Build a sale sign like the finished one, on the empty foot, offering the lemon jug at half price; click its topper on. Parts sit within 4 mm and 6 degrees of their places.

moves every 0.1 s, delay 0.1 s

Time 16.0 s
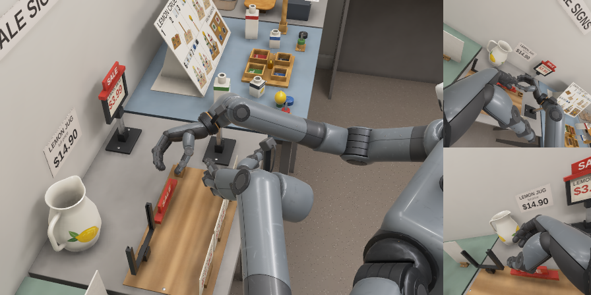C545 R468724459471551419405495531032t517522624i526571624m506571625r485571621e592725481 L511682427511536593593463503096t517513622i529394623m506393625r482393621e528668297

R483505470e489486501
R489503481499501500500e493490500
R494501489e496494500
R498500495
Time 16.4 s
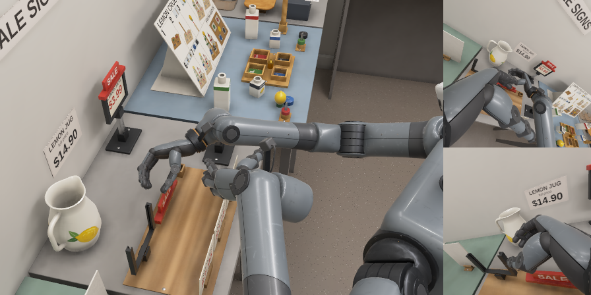C545 R462725449471550418405495531032t517522624i526571624m506571625r485571621e588720481 L511682427511536593593463503096t517513622i529394623m506393625r482393621e528667297

hold
R500500500
hold
R500501500
R499503497
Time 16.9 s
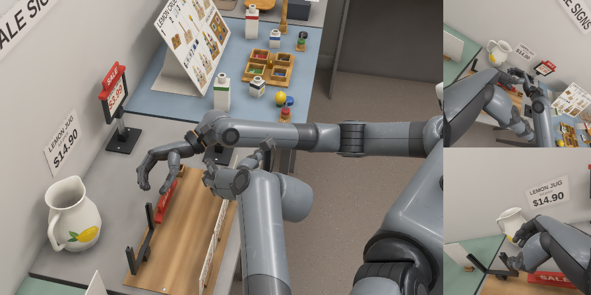C545 R462726449470550418405495531032t517522624i526571624m506571625r485571621e588720481 L511682427511536593593463503096t517513622i529394623m506393625r482393621e528667297

R499506493
R497511487500500499500e498499499
R496515483t500505500i500497500m500496500r500497500e498498499
R496516483i500496500r500496500e497501496
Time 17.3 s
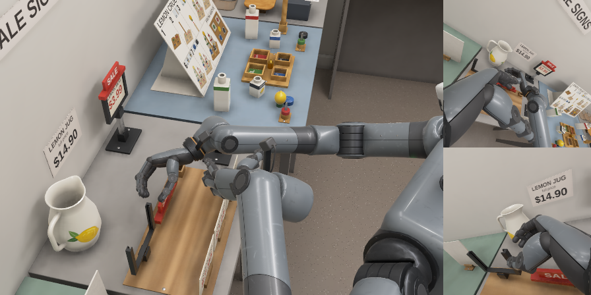C545 R460731443471550418405496531028t517525624i526570624m506569625r485569621e587720480 L511682427511536593593463503096t517513622i529394623m506393625r482393621e528668297

R497515485i500496500e498504493
R498512490t500505499i500499500
R499507494t500500499i500499500
R500504498t500499500
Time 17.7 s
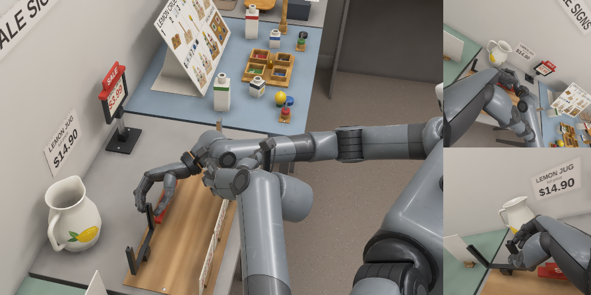C545 R459736439471550418405496531022t517529623i525567624m506567625r486567621e586721478 L511682427511536593593463503096t517513622i529394623m506393625r482393621e528668297

hold
R500500500
Rt500503500i500497500m500496500r500497500
Rt500505500i500496500m500495500r500496500
Rt500505500i500496500m500495500r500496500
